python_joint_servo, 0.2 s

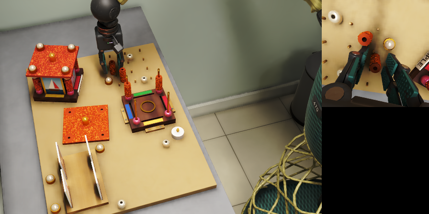R joints 127 48 34 103 -70 -61 -58, 736 -368 64, 0 0 -100, 100 9 0, 38. Torso joints 596. Camera 691 693 1077, -7 -64 -76, -99 11 0
arm.servo_j([2.220, 0.844, 0.594, 1.791, -1.213, -1.064, -1.018])
arm.gripper.move(0.038)
torso.move(0.596)

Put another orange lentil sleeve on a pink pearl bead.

arm.servo_j([2.220, 0.844, 0.594, 1.790, -1.212, -1.064, -1.019])
arm.gripper.move(0.011)
